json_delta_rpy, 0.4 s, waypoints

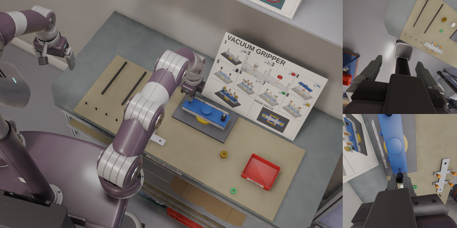R 534 -307 120, 0 0 -100, -97 25 0, 19. L 396 142 370, 0 0 -100, 0 -100 0, 94. Base. Camera -349 -407 1627, 46 9 -88, 25 -97 3

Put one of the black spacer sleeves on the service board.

{"right": {"position": {"x": -29.4, "y": 49.3, "z": 33.4}, "rotation": {"roll": 0.1, "pitch": 0.3, "yaw": 0.0}, "grip": 0.16}, "left": {"position": {"x": 0.0, "y": 0.0, "z": 0.1}}}
